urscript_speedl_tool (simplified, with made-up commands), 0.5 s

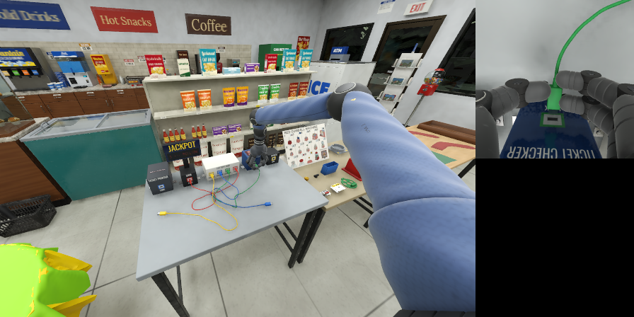R 129 637 851, 0 100 -4, -92 -1 -40, 7, tips 0 -16 158, 15 10 160, -15 16 160. Base. Head -14 33. Camera 686, 0 55 83, 100 0 0

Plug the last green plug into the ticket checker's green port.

speedl(in_tool([-0.025, 0.000, 0.000, -0.02, 0.01, 0.01]), a=5)
rq_move(255)
set_thumb([0.000, 0.000, 0.000])
set_index([0.000, 0.000, 0.000])
set_middle([0.000, 0.000, 0.000])
set_base([0.000, 0.000, 0.000])
set_head([0.00, 0.00])
